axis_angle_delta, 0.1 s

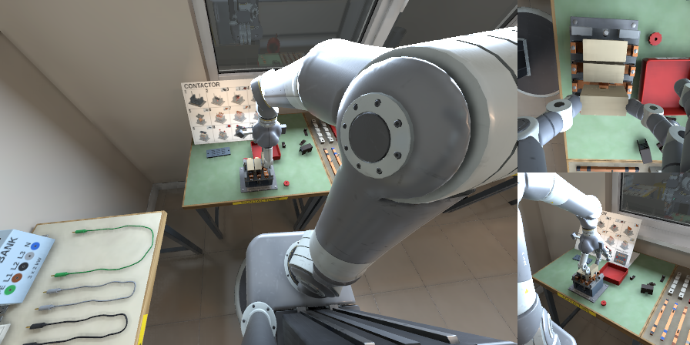R 456 99 163, 2 0 -100, 100 5 2, 54, tips 0 -39 176, 30 95 176, 0 38 178, -30 95 176. Base. Head -3 56. Camera 12 153 702, 56 -3 -83, -6 -100 0

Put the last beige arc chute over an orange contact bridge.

position: -0.1 -0.1 -1.1; rotation: 0.99 -0.05 0.15 0.3; gripper: 3.9; thumb: 0.0 1.8 -0.4; index: 0.0 0.0 0.0; middle: 0.0 -2.7 -0.7; ring: 0.0 0.0 0.0
base: 0.0 0.0 0.0
